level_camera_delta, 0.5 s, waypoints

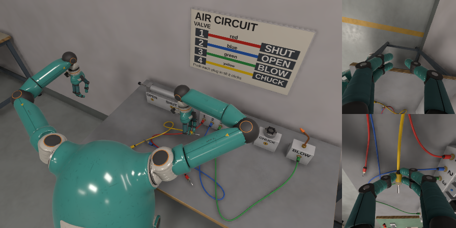R 61 869 706, 16 98 -8, 46 0 89, 7, tips 0 -13 144, 12 10 146, -12 12 146. L -551 871 1021, 0 100 0, 40 0 92, 25, tips 0 21 146, 12 -20 147, -12 -20 147. Base. Camera 1015, -3 72 69, 100 4 0

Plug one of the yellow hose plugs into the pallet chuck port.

R500500499500500500493t500518491i500487494m500485493 L500501499500500500501t500500500i500500500m500500500 B487478349
